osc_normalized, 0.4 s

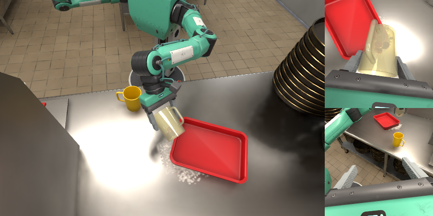R 482 -44 321, 14 84 -52, 99 -9 12, 110. L 775 537 176, 16 49 -86, 95 -32 0, 78. Camera 1052 672 710, -49 -27 -83, -55 83 5

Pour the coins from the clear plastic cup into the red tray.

[0.000, 0.002, 0.000, 0.000, 0.000, 0.000, -1.00, -0.124, 0.570, -0.056, 0.106, -0.032, 0.086, -0.35]
